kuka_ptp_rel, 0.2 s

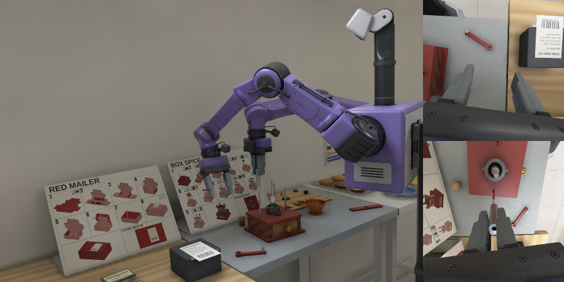R joints 108 -9 81 70 78 103 145, 445 146 242, 0 0 -100, -98 19 0, 15. L joints 136 12 8 84 1 -91 11, 498 312 200, -36 18 -91, 46 89 0, 60. Torso joints 830. Base. Camera -265 1341 568, 60 -79 -15, -80 -60 -7

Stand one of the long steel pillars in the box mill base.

R: PTP_REL {A1 -0.40, A2 0.30, A3 -0.16, A4 0.63, A5 -0.20, A6 -0.47, A7 0.51}
R: GRIP(0.0)
L: PTP_REL {A1 0.04, A2 0.06, A3 -0.03, A4 0.06, A5 -0.05, A6 0.05, A7 -0.05}
